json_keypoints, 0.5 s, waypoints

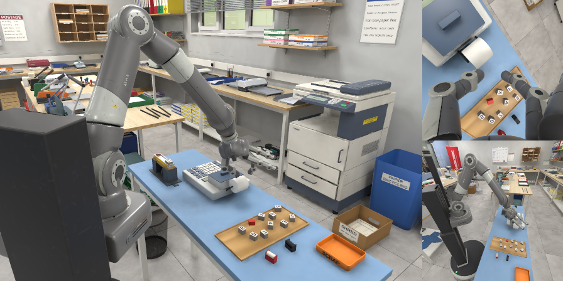R 555 -260 154, 37 -21 -90, 20 -93 30, 31, tips 0 -28 176, 30 125 157, 0 26 178, -30 125 157. Base. Camera -474 -505 694, 87 32 -36, 35 -94 0
{"arm": {"points": [510.7, -234.3, 262.5, 550.1, -235.9, 146.3, 560.3, -283.8, 161.7], "thumb": [0.0, -28.2, 175.5], "index": [30.3, 125.1, 156.6], "middle": [0.0, 26.3, 178.0], "ring": [-30.3, 124.7, 157.0]}, "base": [0.0, 0.0, 0.000]}

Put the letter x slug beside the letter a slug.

{"arm": {"points": [479.3, -339.5, 208.4, 486.6, -323.6, 87.0, 487.0, -374.4, 91.0], "thumb": [0.0, -27.8, 175.4], "index": [30.3, 125.3, 156.4], "middle": [0.0, 25.7, 178.0], "ring": [-30.3, 124.6, 157.1]}, "base": [0.0, 0.0, -0.001]}
